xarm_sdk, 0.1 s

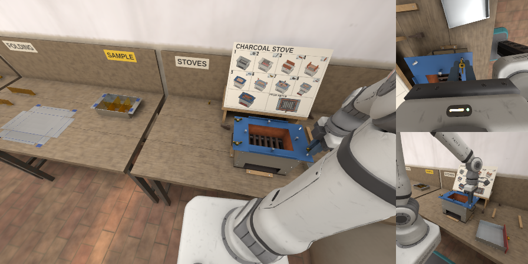R 333 -236 197, 0 1 -100, -100 9 0, 14. Base. Camera -1 158 674, 62 6 -78, 10 -100 0
arm.set_servo_cartesian([332.8, -235.9, 196.7, -179.8, 0.4, -95.0])
arm.set_gripper_position(107)
base.move(0.0, 0.0, 0.0)

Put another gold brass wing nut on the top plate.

arm.set_servo_cartesian([331.3, -240.1, 191.6, -179.9, 0.4, -95.1])
arm.set_gripper_position(0)
base.move(-0.1, 0.0, 0.0)
